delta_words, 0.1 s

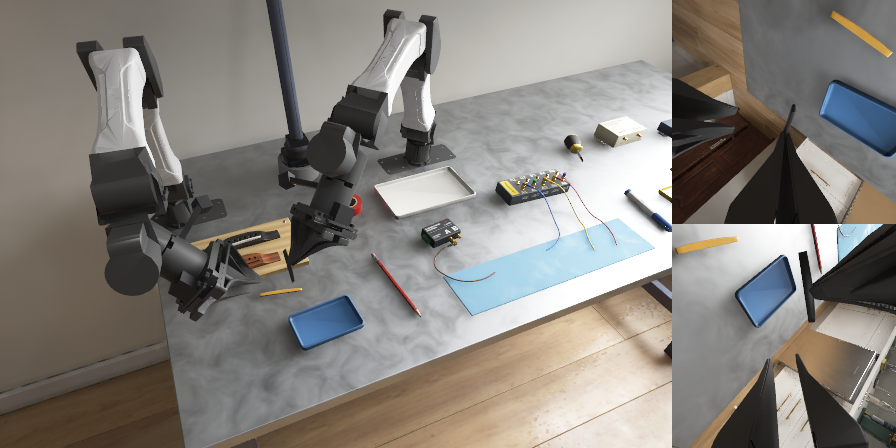R -134 552 461, 73 69 -5, 68 -71 18, 22. L -72 559 517, -37 71 -59, 77 59 23, 2. Camera 699, 0 68 73, 100 0 0

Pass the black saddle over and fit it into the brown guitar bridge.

R left 56 up 1 near 19 tipnear 5 cw 4 tipleft 8 close 1 L left 9 down 1 away 10 tipnear 2 cw 12 tipright 6 close 2
